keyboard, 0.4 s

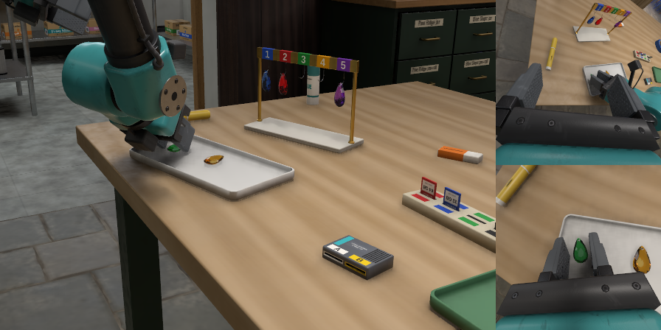R -113 274 887, 36 62 70, 89 -1 -45, 31. L -266 105 999, 87 47 16, 33 -32 -89, 94. Camera 1103, 0 34 94, 100 0 0

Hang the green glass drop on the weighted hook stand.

R> f2
